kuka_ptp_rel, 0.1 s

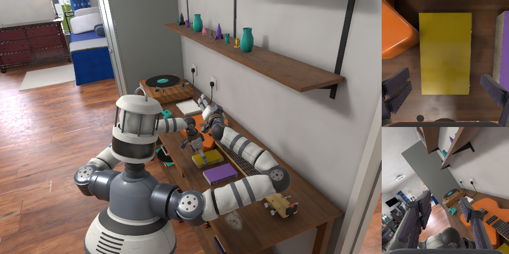R joints 134 62 94 127 -143 -38 109, 489 -113 403, 85 52 8, 47 -67 -58, 55. L joints 121 -2 67 49 -65 -68 2, 556 -31 34, 16 -16 -97, -70 -71 0, 120. Torso joints 403. Camera -562 -521 929, 78 37 -50, 39 -92 -7

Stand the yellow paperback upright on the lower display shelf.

R: PTP_REL {A1 0.06, A2 0.01, A3 0.03, A4 0.11, A5 0.01, A6 -0.10, A7 0.03}
L: PTP_REL {A1 -0.01, A2 -0.03, A3 -0.21, A4 0.25, A5 -0.02, A6 0.32, A7 0.53}
L: GRIP(80.0)
